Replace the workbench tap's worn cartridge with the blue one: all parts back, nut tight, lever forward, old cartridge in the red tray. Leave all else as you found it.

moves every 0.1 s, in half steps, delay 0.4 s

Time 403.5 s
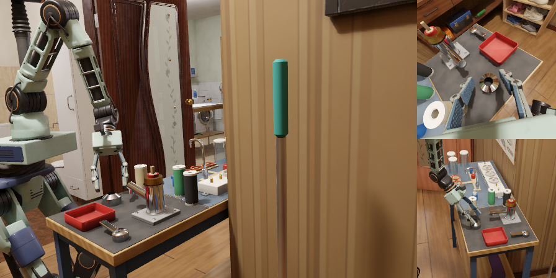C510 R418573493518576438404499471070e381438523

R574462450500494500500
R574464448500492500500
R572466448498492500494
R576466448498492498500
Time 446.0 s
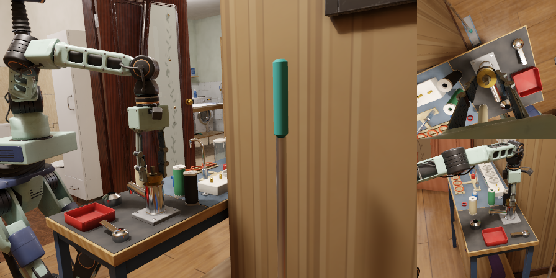C510 R459558463500600500439500421050e373474478

hold
hold
R500490500
R500480500e498496500
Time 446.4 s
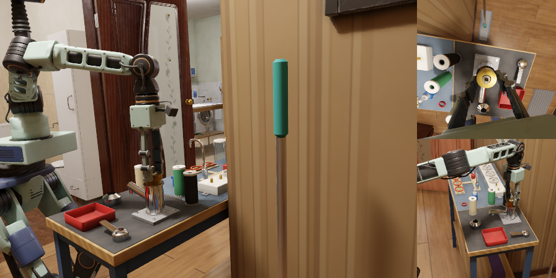C510 R459557463500600500471500404050e373475477

R500472500e498494502
R500470500e498490504
R500462500e499486506
R500462500
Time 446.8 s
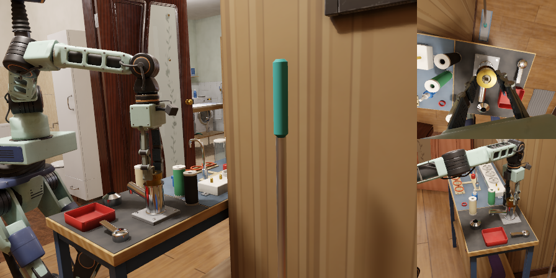C510 R459555463500600500471500404050e373475478

R500476500
R500492500
hold
hold
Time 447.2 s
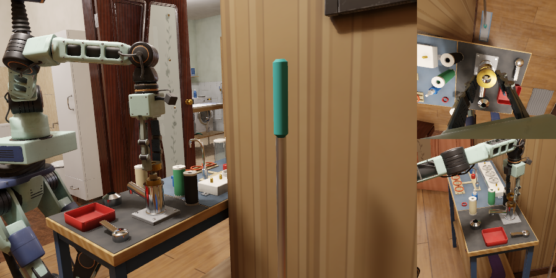C510 R459548463500600500471500404050e372472479

R496490520500528500500
R493484542500556500500
R489504565500566498500
R485534581500570498500e483472506
R482550585502572500500e491480507
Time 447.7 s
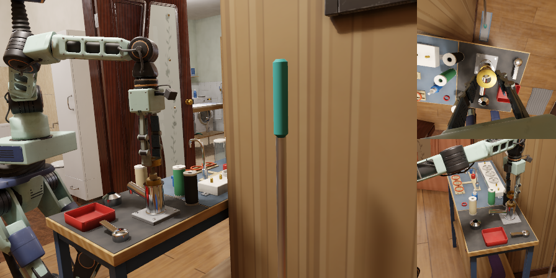C510 R459547463500600500468500405050e372471479

R485554583502574500500e501482512
R488564573502576500500e509488513
R490574555502576498500e515498510
R494582532502572498500e521512506
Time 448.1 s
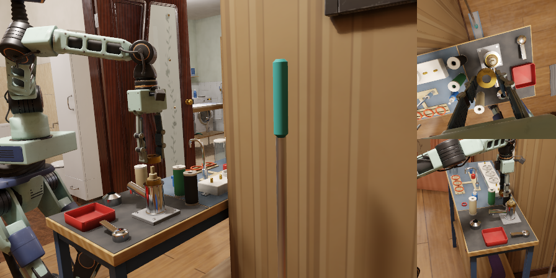C510 R456550478500600500426500433050e369464481

R496586516502568500500e526522503
R500578504502556500500e524526501
R500564500500544498500e520522500
R500546500500526498500e514518500
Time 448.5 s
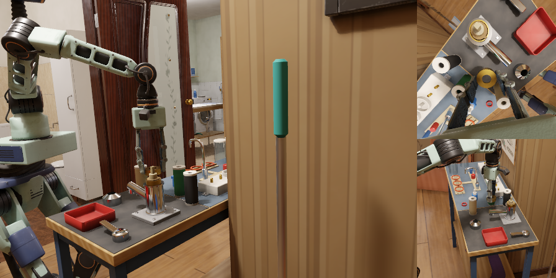C510 R453566493500600501401500484050e373463484

R500528500e508512499
R500512500e504508498
R500502500
hold
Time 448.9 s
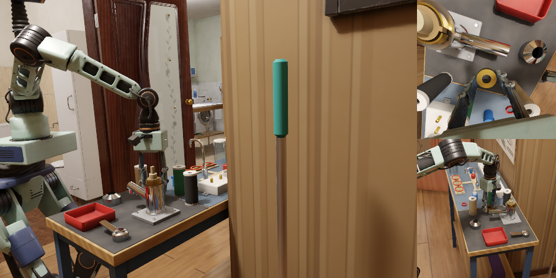C510 R453582494500600502403499523050e377468484

hold
R500500500500500500513
hold
hold
hold
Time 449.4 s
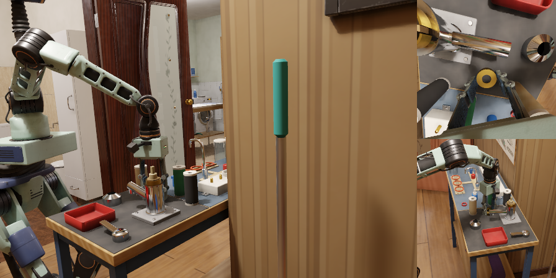C510 R453584494500600502403500525050e378469484

R500486500496496500500
R500458500490492499500
R500436500482488496500
R500426498476484495500
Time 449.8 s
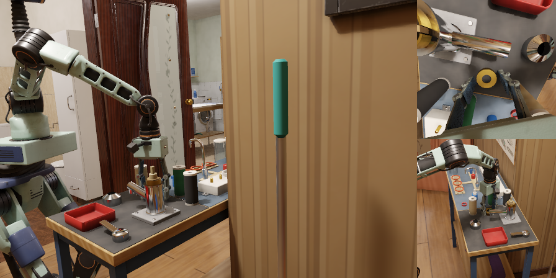C510 R453584494500600502403500525064e378469484

R503426494472480497500e488438539
R503430488470480497500
R504436478470480497500
R506442468470480499500
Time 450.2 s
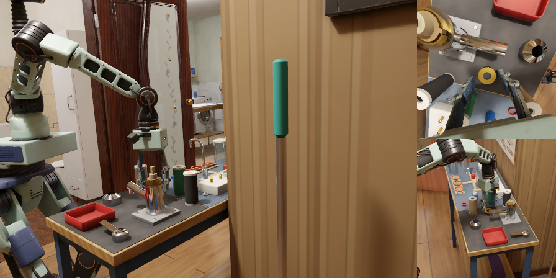C510 R453575494503600492402504517064e375458490

R509452459470480501497
R510458449470480503500
R511462441470482503495
R512464433468482502500e501492512
